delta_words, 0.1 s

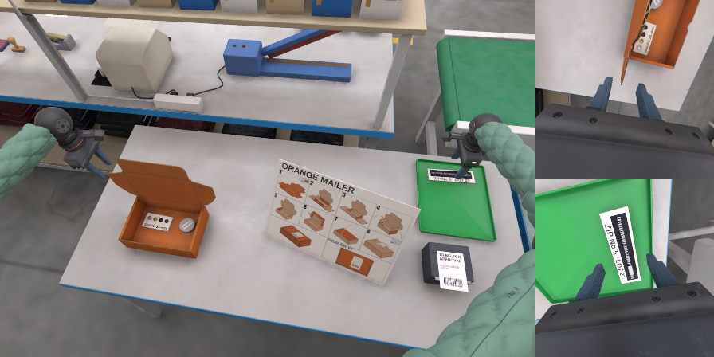R 604 1050 678, 0 100 0, 12 0 99, 70. L -574 883 604, 21 97 -6, -18 -2 -98, 41. Base. Camera 1125, -5 85 53, 100 6 0

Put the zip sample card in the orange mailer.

R down 5 near 1 L right 0 B500500500
